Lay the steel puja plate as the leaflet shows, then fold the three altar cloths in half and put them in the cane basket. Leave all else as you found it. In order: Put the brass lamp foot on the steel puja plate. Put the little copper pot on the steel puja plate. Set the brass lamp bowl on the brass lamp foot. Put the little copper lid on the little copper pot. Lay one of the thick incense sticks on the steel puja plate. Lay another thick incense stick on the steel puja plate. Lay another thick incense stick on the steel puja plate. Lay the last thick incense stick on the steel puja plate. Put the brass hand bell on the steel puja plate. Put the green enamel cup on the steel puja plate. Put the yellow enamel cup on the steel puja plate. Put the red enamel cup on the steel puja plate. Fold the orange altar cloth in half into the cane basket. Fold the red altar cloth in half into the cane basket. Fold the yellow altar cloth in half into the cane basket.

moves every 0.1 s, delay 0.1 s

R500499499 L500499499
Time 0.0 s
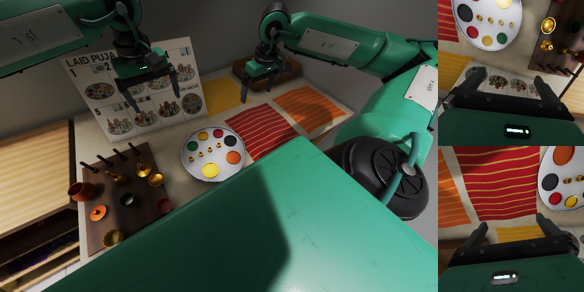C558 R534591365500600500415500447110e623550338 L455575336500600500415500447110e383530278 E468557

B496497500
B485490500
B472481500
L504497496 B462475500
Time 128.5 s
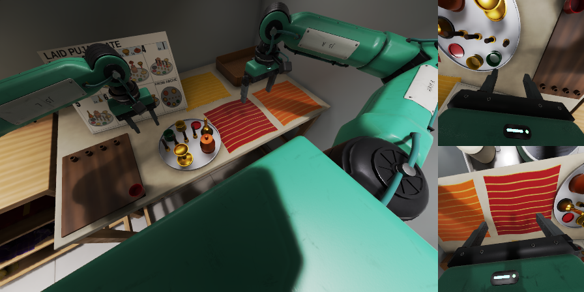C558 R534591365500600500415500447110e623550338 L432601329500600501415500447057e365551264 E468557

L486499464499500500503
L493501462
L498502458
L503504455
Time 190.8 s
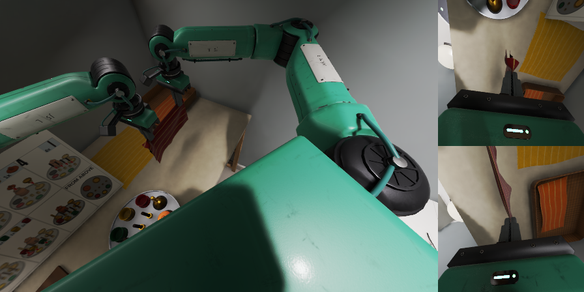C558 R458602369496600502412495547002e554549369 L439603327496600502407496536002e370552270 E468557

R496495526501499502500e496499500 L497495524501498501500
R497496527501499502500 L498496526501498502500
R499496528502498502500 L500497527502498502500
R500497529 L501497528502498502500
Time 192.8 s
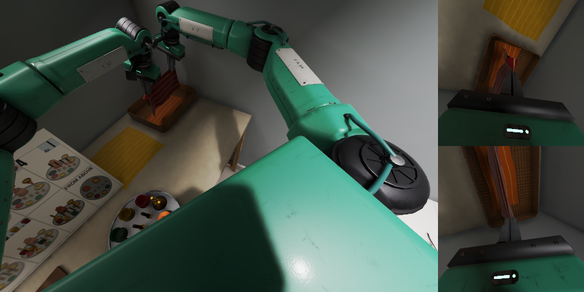C558 R439600425472595513414469540002e531553367 L420601384472595513406470518002e399547291 E468557

R474507511503501506500 L473508512504497505500
R476509510503501506500 L474509511505497505500
R477511509503500506500 L476511509505497505500
R479513508503500505500 L478514508504497505500
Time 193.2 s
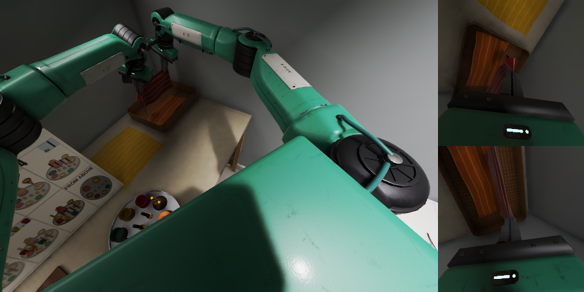C558 R426605431463591517418459540002e521557364 L408606390463591517409461511002e399549292 E468557

R481516507503501504500 L480516508503497504500
R485516505502500503500 L485516506502498503500
R489514503502500503500 L489514503502499502500
R493511501 L493511501502499501500
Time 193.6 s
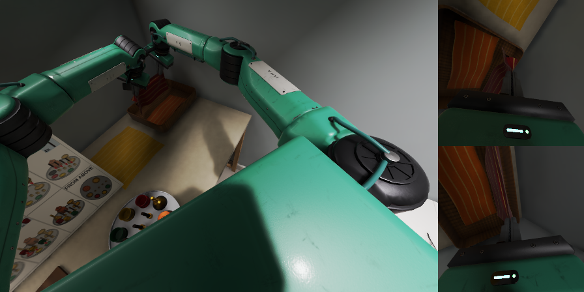C558 R419612434458589520420454539002e512561360 L401614393458589519410456507002e401553292 E468557

R496506500 L495506501
R498502499 L497502500
hold
hold
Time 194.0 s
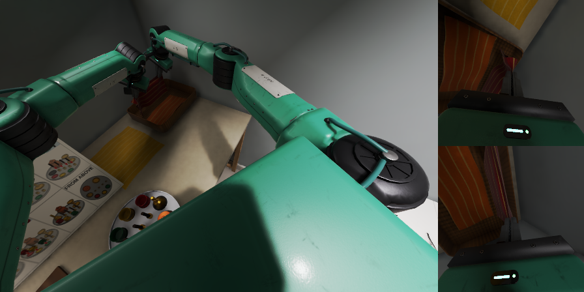C558 R418615435458588520421453539002e509562358 L399616394458589520410456506002e401555293 E468557

R502498497 L501499498
hold
hold
hold
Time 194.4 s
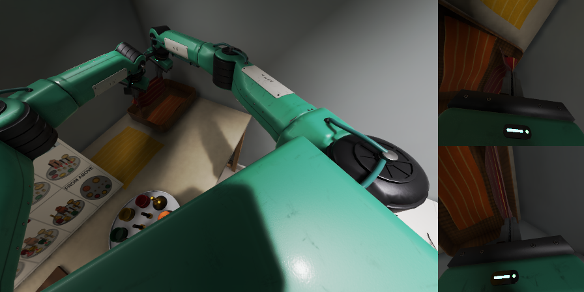C558 R418614435458588520420453539002e509562359 L399616394458589520410456506002e401555293 E468557

hold
R501498496
R502498496500500501500 L500498497
hold
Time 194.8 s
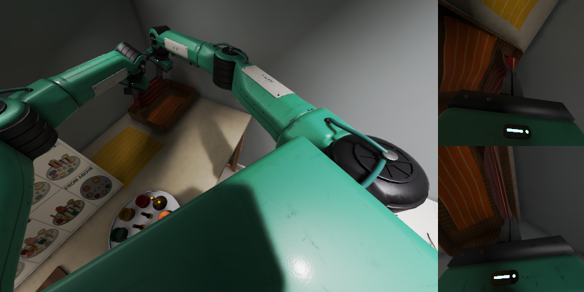C558 R418614435458588520421453539002e510562359 L399616394458589520410456506002e401555293 E468557

R502498497
hold
hold
hold
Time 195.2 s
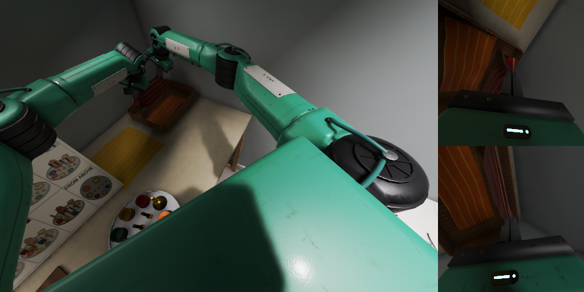C558 R418614435457588520421453539002e511562360 L399615394458589520410456506002e401555292 E468557

hold
hold
hold
hold
hold
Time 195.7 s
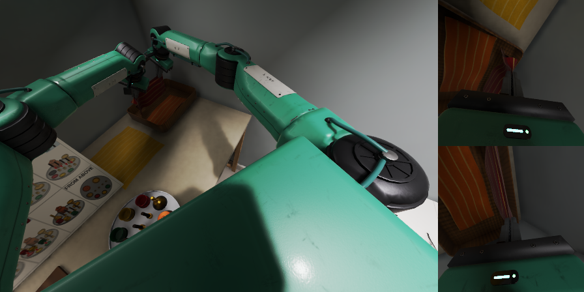C558 R418614435457588520421453539002e511562360 L399615394458589520410456506002e401555292 E468557

hold
R502501497500500499500 L502501498
R505503496 L504503497
R507506494499500498500 L506506495499500498500
R510508494499500497500 L508508494498501497500
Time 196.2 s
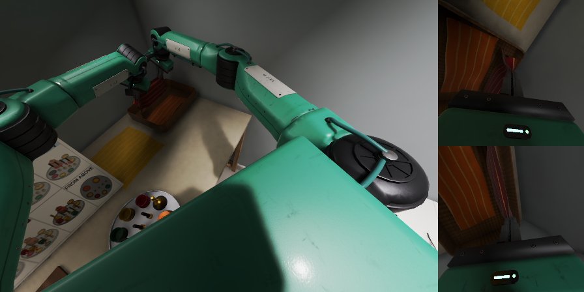C558 R420617434459589519420455539002e512563360 L401618393460590519410458507002e401555292 E468557

R511510493499500497500 L510510494498501497500
R513511492498500497500 L511511493498501497500
R514511492498500496500 L513512492498501496500
R514511492498500495500 L513512492498500495500
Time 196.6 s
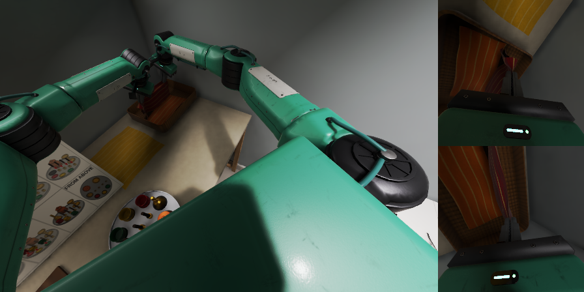C558 R425621432464592517418460540002e517565362 L406622391464592517408462509002e400558292 E468557

R513511492497500495500 L513512492497500495500
R513511492497500495500 L513511492497501495500
R514511492498500495500 L513511493498501495500
R514511492498500494500 L512512493498500495500
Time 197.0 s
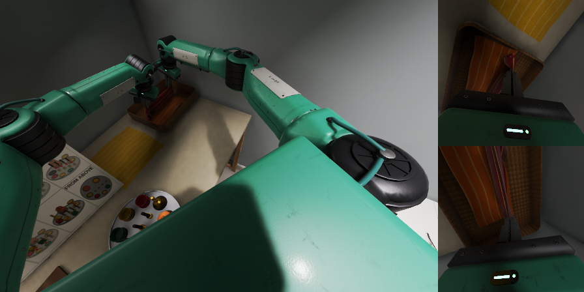C558 R431627429471595514415468542002e520566363 L412628388471595514405469511002e401561292 E468557

R513512492498500494500 L512512492497500495500
R512512492498500495500 L512512492497501495500
R512512492498500495500 L512513493498501495500
R512512493498500495500 L512513493498501495500
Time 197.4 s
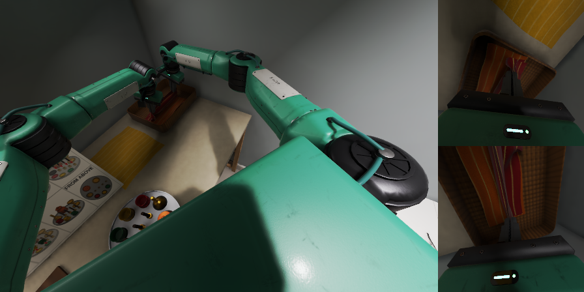C558 R436634426479597510413477543002e522568363 L417635385479597510403478513002e401565292 E468557

R511513493498500495500 L511513493498501495500
R511514493498500495500 L510513494498501495500
R511514493498500496500 L510514494498501496500
R511513494498500496500 L510513494498500496500
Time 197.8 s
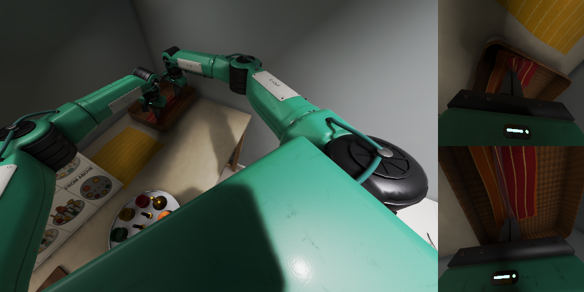C558 R441640424486599507411484543002e522571363 L422641383486599507402485515002e402569292 E468557

R509511495498500497500 L509511495499500497500
R506508495499500498500 L507509495499500498500
R505506496500500498500 L504507496
R503503497 L502503497500500499500
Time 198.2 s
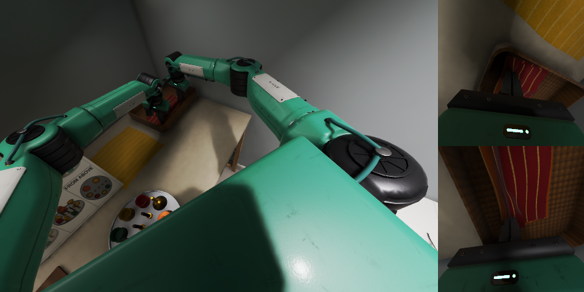C558 R444644423489599506411488543002e523572363 L425645382488599505402488515002e403572292 E468557

R501501497 L501501498
hold
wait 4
R500499499
hold
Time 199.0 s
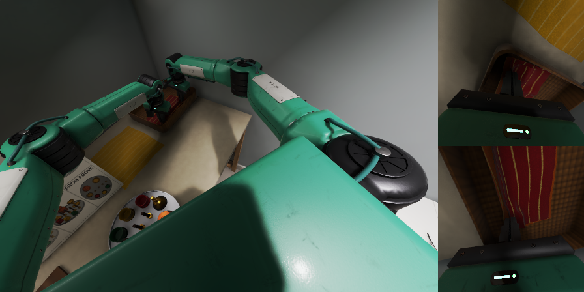C558 R444645423489599506411488543002e523573363 L425646382489599505402488516002e403572292 E468557

hold
hold
R500498499500500500515 L500499498500500500515
hold
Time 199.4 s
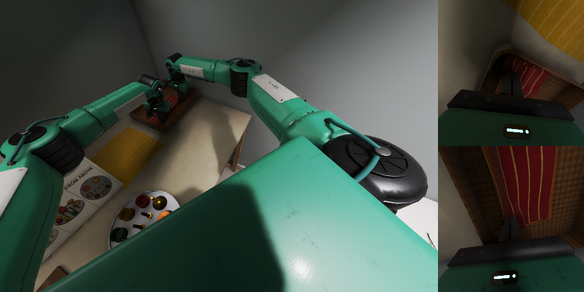C558 R444645423489599506411488543017e523573363 L425646382489599505402488516017e403572292 E468557

hold
hold
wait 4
R503497496499500498500 L503496497499500498500
R507494495498500497500 L506494496499500497500
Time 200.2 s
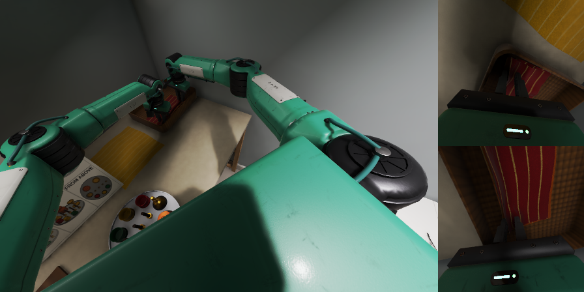C558 R444644423490599505411489544017e522572362 L425645381490599504402489516017e403572292 E468557

R508488495498500496500 L507489495499500496500
R507483496499500496500 L506484495498500496500
R503478496 L504479497
R502476497499500499500 L502476497
